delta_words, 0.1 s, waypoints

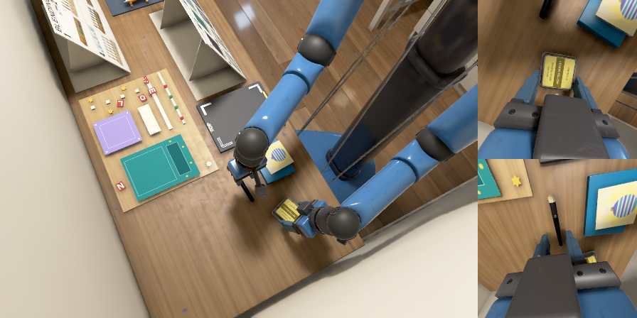R 77 950 343, 0 100 0, 86 0 51, 34. L 227 991 242, -30 91 30, 70 0 71, 69. Base. Camera 1022, 6 92 39, 100 -6 0

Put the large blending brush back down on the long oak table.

R down 1 tipnear 1 L right 0 open 8 B500500500
